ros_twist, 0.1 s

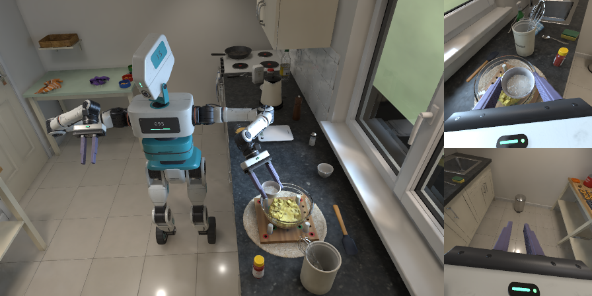R 438 -259 1217, 82 7 -58, 8 -100 0, 31. L 526 536 1102, 61 46 -64, 60 -80 0, 80. Base. Camera 1411 368 2019, -79 -3 -61, -1 100 -4

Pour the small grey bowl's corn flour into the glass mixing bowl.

right_twist: {linear: {x: 0.000, y: 0.000, z: 0.000}, angular: {x: 0.00, y: 0.00, z: 0.00}}
right_gripper: {position: 0.032}
left_twist: {linear: {x: -0.012, y: 0.005, z: -0.003}, angular: {x: -0.31, y: 0.08, z: 0.18}}
left_gripper: {position: 0.070}
cmd_vel: {linear: {x: 0.000, y: 0.000}, angular: {z: 0.00}}
